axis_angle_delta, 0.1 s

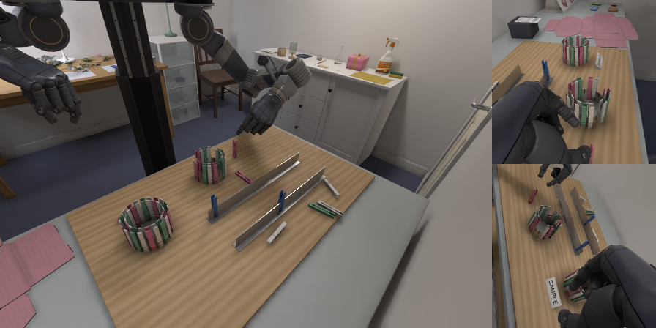R 404 -168 250, 0 0 -100, 36 93 0, 14, tips 15 26 124, 15 68 125, 7 44 74, -10 41 66, -21 39 59. L 378 251 128, -35 -48 -80, -76 65 -6, 15, tips 16 -26 125, 15 -67 126, 6 -43 74, -10 -40 66, -21 -39 59. Base. Camera 942 -14 473, -70 36 -61, 42 90 4

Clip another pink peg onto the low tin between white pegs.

right position: 0.0 0.0 0.0; rotation: 1.00 0.00 0.01 0.1; gripper: 1.5; thumb: 0.0 0.1 0.0; index: -0.1 0.0 0.0; middle: 0.0 0.0 0.0; ring: 0.0 0.0 -0.1; little: 0.0 0.0 0.0
left position: -0.1 0.0 0.1; rotation: 0.36 -0.20 0.91 7.7; gripper: 1.5; thumb: 0.0 0.0 0.0; index: 0.0 0.0 0.0; middle: 0.0 0.0 0.0; ring: 0.0 0.0 0.0; little: 0.0 0.0 0.1
base: 0.0 0.0 0.0
